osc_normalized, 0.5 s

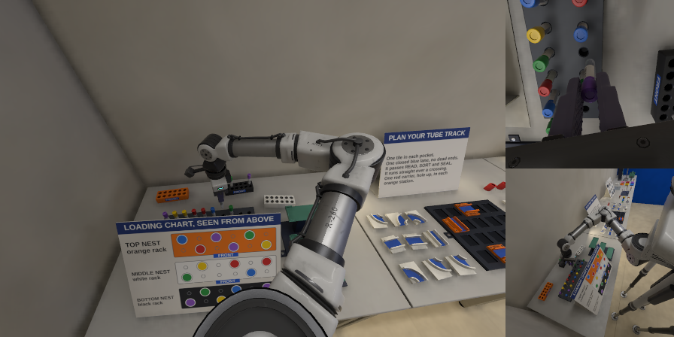R 659 168 941, -1 1 -100, 91 42 0, 15. Base. Camera 252 8 1466, 74 7 -67, 9 -100 0

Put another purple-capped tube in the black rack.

[0.572, 0.040, -0.088, 0.003, 0.001, -0.159, 0.80, 0.000, 0.000, 0.000]
